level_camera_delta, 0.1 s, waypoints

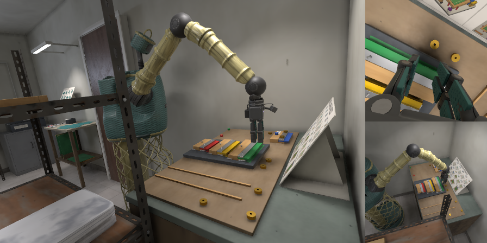R 314 278 838, -1 100 0, -44 0 -90, 37. Camera 404, -2 19 98, 99 12 0

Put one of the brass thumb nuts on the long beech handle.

R527524478499519500500
